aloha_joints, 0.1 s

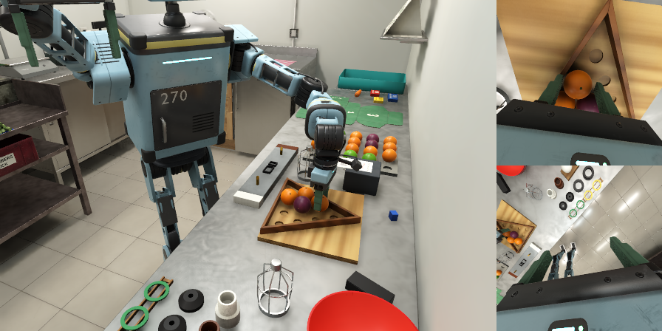R joints -37 147 72 47 111 -112 13, 529 -373 517, 9 0 -100, 0 -100 0, 110. L joints 82 24 -79 65 73 -85 68, 574 192 48, 1 1 -100, 48 -88 0, 59. Torso joints 503. Base. Camera 1134 -448 608, -73 49 -47, 56 83 0
[1.439, 0.425, -1.379, 1.128, 1.271, -1.490, 1.185, 0.54, -0.649, 2.563, 1.253, 0.825, 1.934, -1.960, 0.232, 1.00, 0.503, 0.000, 0.000, 0.000]

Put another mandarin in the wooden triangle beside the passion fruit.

[1.441, 0.430, -1.378, 1.134, 1.273, -1.495, 1.187, 0.54, -0.647, 2.564, 1.254, 0.825, 1.934, -1.961, 0.233, 1.00, 0.502, 0.000, 0.000, 0.000]
